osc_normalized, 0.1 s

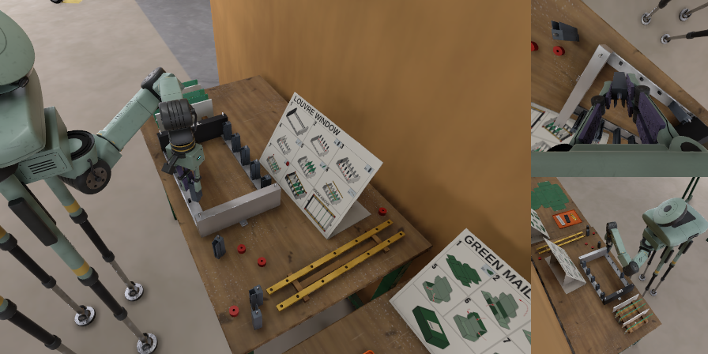R 499 -187 174, 0 -1 -100, -59 81 -1, 21. Base. Camera 390 -849 871, 32 61 -72, 88 -47 0

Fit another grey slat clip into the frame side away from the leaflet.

[-0.014, 0.123, -0.091, 0.002, 0.005, -0.246, 0.99, 0.000, 0.000, 0.000]
